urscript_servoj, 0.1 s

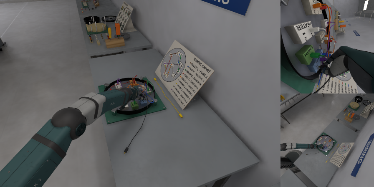R joints 40 72 47 3 -52, 693 -556 81, 6 -67 -74, 100 -1 9, 1, tips 14 36 125, 16 59 126, 7 45 63. Torso joints 625. Base. Camera -50 -339 766, 74 -20 -65, -26 -97 0
servoj([0.7008, 1.2642, 0.8148, 0.0585, -0.9104])
rq_move(252)
set_thumb([0.014, 0.036, 0.125])
set_index([0.016, 0.059, 0.126])
set_middle([0.007, 0.045, 0.063])
set_torso([0.625])
set_base([0.000, 0.000, 0.0000])

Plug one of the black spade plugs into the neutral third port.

servoj([0.7019, 1.2622, 0.8293, 0.0381, -0.9077])
rq_move(255)
set_thumb([0.016, 0.047, 0.122])
set_index([0.018, 0.048, 0.123])
set_base([0.000, 0.000, -0.0001])
